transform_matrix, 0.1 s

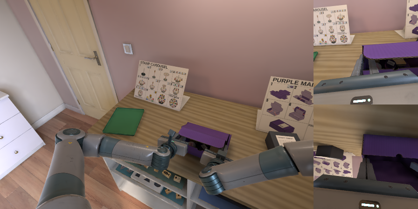R 666 54 90, 90 -7 -43, 10 99 6, 2. L 679 254 91, 91 -4 -42, -2 -100 6, 18. Base. Camera 128 67 755, 68 39 -62, 43 -90 -10
right matrix: -0.421 0.103 0.901 0.666 0.099 0.993 -0.067 0.054 -0.902 0.061 -0.428 0.090; gripper: 0.002
left matrix: 0.423 -0.021 0.906 0.679 0.043 -0.998 -0.044 0.254 0.905 0.058 -0.422 0.091; gripper: 0.018
base: 0.000 0.000 0.000

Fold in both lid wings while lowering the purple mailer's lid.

right matrix: -0.416 0.105 0.903 0.666 0.097 0.993 -0.071 0.054 -0.904 0.058 -0.423 0.091; gripper: 0.000
left matrix: 0.426 -0.021 0.905 0.678 0.040 -0.998 -0.042 0.253 0.904 0.054 -0.424 0.092
